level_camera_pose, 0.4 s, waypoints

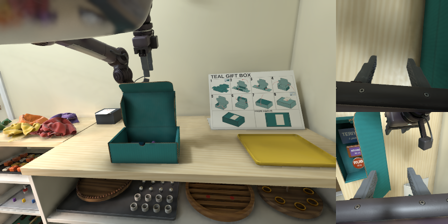R -72 0 607, 3 94 33, 12 -33 94, 55. L -130 209 710, 34 94 -5, -13 0 -99, 55. Base. Camera 304, -1 26 97, 100 5 0
R482500402503594533512467594055 L467552427534594495487500401055 B500500500

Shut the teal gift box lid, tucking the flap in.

R480500402504594534511466593055 L469553427534594496487500401055
